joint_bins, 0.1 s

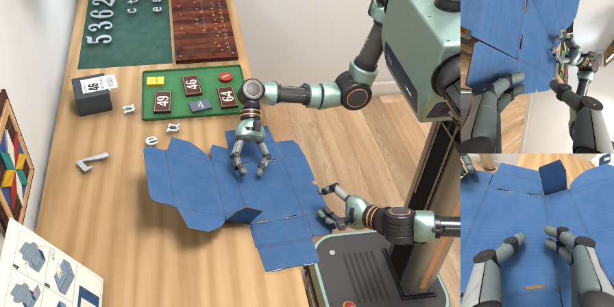R joints 10 -6 90 49 -89 -6, 497 -11 859, 11 82 -57, 97 5 26, 30, tips 0 -28 146, 12 20 147, -12 19 146. L joints -44 30 127 85 -37 96, 322 146 874, 54 -73 -41, 10 -43 90, 40, tips 0 29 145, 12 -28 147, -12 -28 147. Torso joints 728. Base. Camera 681 1047 1957, -9 -72 -69, -99 12 0

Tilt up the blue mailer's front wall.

128 128 128 128 128 128 42 128 126 127 128 124 127 128 125 127 120 102 128 122 121 118 80 128 128 128 128 128 128 128 128 128 128 128 128 128
